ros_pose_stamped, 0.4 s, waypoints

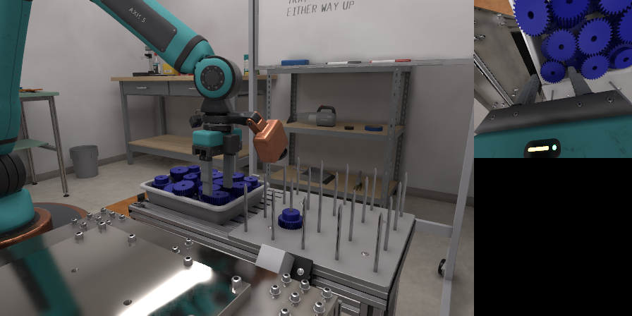R 735 -2 71, -2 -6 -100, 33 94 -6, 58. Camera 960 -615 300, -27 93 -25, 96 28 -1
pose: {position: {x: 0.7351, y: -0.0017, z: 0.0714}, orientation: {x: -0.169, y: -0.985, z: 0.029, w: 0.004}}
gripper: {position: 0.0583}

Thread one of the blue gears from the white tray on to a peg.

pose: {position: {x: 0.7347, y: -0.0025, z: 0.0544}, orientation: {x: -0.169, y: -0.985, z: 0.030, w: -0.001}}
